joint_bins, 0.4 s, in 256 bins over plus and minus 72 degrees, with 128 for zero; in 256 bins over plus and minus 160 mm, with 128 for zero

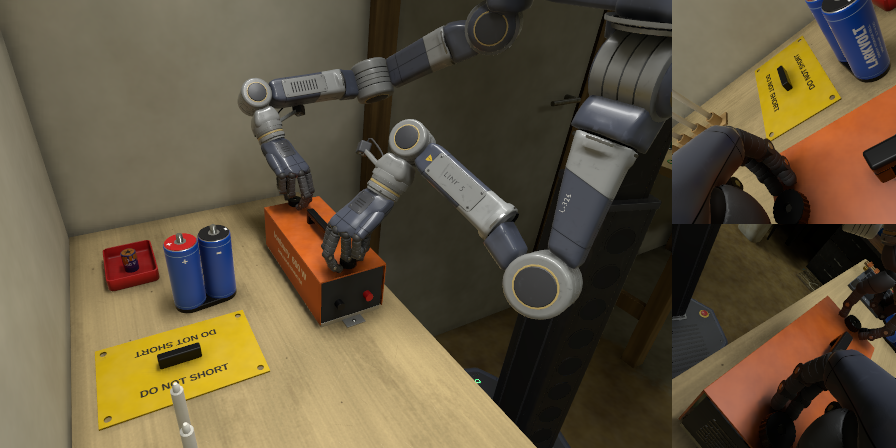R joints 33 62 -71 53 92 -98 -107, 499 -187 126, 0 -1 -100, -56 83 -1, 35, tips 15 22 125, 24 72 126, 6 71 126, -10 40 66, -21 39 60. L joints 21 23 -73 106 -14 -102 72, 422 59 126, 0 -1 -100, -91 -40 0, 36, tips 14 -21 124, 24 -72 125, 6 -72 126, -10 -41 66, -22 -39 60. Torso joints 688. Base. Camera 566 731 611, -15 -84 -51, -99 16 3

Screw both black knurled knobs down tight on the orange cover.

122 131 127 121 128 122 115 94 128 128 128 128 128 128 128 128 128 128 128 128 128 128 128 116 131 136 122 128 118 143 95 128 128 128 128 128 128 128 128 128 128 128 128 128 128 128 128 128 128 128
